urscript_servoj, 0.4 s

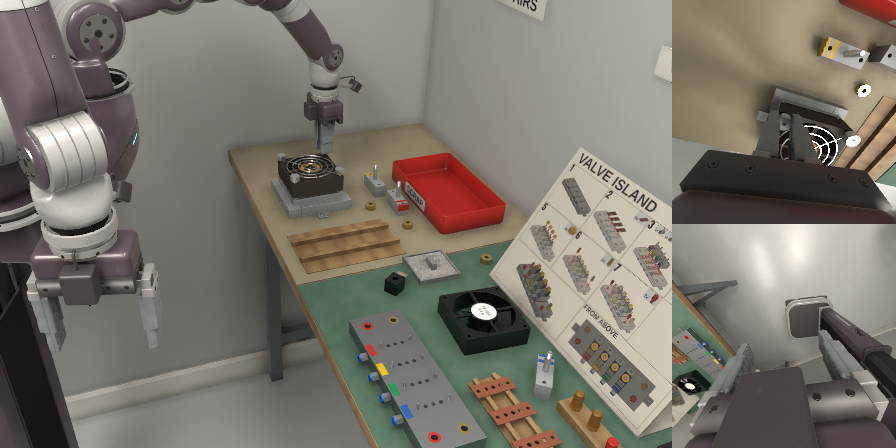R joints 45 -4 30 133 0 20 41, 218 -342 300, 0 0 -100, -100 -6 0, 94. L joints 40 72 10 58 0 40 166, 454 522 103, 0 0 -100, 45 -89 0, 18. Torso joints 915. Base. Camera 455 -880 799, 2 84 -55, 100 -1 2
servoj([0.7838, -0.0640, 0.5195, 2.3248, 0.0080, 0.3561, 0.7151]) # right
rq_move(0) # right
servoj([0.7012, 1.2605, 0.1792, 1.0036, -0.0018, 0.6984, 2.9047]) # left
rq_move(207) # left
set_torso([0.915])
set_base([0.000, 0.000, 0.0000])

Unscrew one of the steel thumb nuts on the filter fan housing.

servoj([0.7858, -0.0627, 0.5204, 2.3241, 0.0088, 0.3546, 0.7123]) # right
servoj([0.7002, 1.2505, 0.1828, 1.0114, -0.0037, 0.6924, 2.7997]) # left
rq_move(255) # left
set_base([0.000, 0.000, 0.0001])
